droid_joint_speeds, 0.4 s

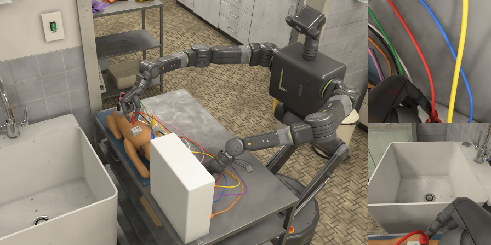R joints 97 30 -83 40 -91 53 -133, 763 -267 153, 15 54 -83, 90 -42 -11, 1, tips 15 36 124, 16 58 126, 7 45 63, -10 43 55, -22 42 51. L joints 105 22 -122 71 72 -33 -65, 724 155 54, 86 33 -38, 3 71 71, 0, tips 14 -37 124, 16 -59 125, 6 -45 63, -10 -43 55, -22 -42 51. Torso joints 240. Base. Camera 1389 915 1141, -48 -64 -60, -81 58 4

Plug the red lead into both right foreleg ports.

[0.00, -0.01, 0.00, -0.01, 0.00, 0.00, -0.01, 0.99, 0.000, 0.000, 0.000, 0.000, 0.000, 0.000, 0.000, 0.000, 0.000, 0.000, 0.000, 0.000, 0.000, 0.000, 0.000, -0.02, 0.00, 0.03, -0.02, -0.01, -0.01, -0.02, 0.99, 0.000, 0.000, 0.000, 0.000, 0.000, 0.000, 0.000, 0.000, 0.000, 0.000, 0.000, 0.000, 0.000, 0.000, 0.000, 0.001, 0.000, 0.000, 0.000]
